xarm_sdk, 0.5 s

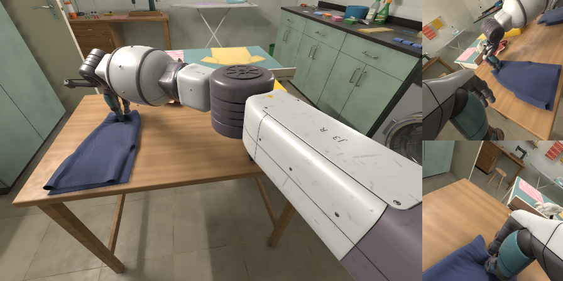R 961 231 22, -5 0 -100, 100 0 -5, 0, tips 21 37 153, 29 59 154, 5 57 153. L 696 490 178, 0 0 -100, -82 58 0, 59, tips 21 -19 153, 30 -98 155, 6 -98 155. Base. Head -10 42. Camera 257 -15 464, 73 -13 -67, -17 -99 0
right.set_servo_cartesian([960.9, 230.8, 21.8, -177.3, -0.1, 90.1])
right.set_gripper_position(3)
right.move_thumb(20.8, 37.2, 153.5)
right.move_index(29.4, 58.9, 153.7)
right.move_middle(5.0, 57.4, 153.0)
left.set_servo_cartesian([696.3, 489.6, 178.2, -179.9, 0.0, -125.1])
left.set_gripper_position(423)
left.move_thumb(20.8, -18.5, 153.2)
left.move_index(30.3, -98.0, 154.7)
left.move_middle(5.8, -98.3, 154.7)
base.move(0.0, 0.0, 0.0)
head.move(-9.9, 41.9)

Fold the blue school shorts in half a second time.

right.set_servo_cartesian([956.3, 229.2, 49.5, -178.4, 0.2, 90.0])
right.set_gripper_position(0)
right.move_thumb(25.7, 76.8, 138.1)
right.move_index(28.2, 36.6, 142.5)
right.move_middle(6.9, 48.5, 148.1)
left.set_servo_cartesian([697.3, 489.8, 177.4, -179.9, 0.0, -125.1])
left.set_gripper_position(425)
left.move_thumb(20.9, -18.2, 153.2)
left.move_index(30.2, -98.2, 154.7)
left.move_middle(5.9, -98.4, 154.6)
head.move(-10.0, 41.9)
